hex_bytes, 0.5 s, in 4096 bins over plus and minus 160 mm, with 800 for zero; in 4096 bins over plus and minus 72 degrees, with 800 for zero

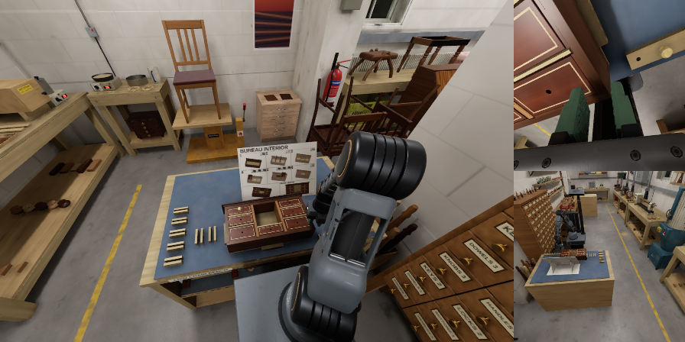R 245 662 372, -4 100 -2, 99 4 -10, 27. Base. Head -11 44. Camera 1562, 0 70 71, 100 0 0

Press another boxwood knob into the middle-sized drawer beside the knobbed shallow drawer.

77FC7D9D77D9817677B58800800800800800
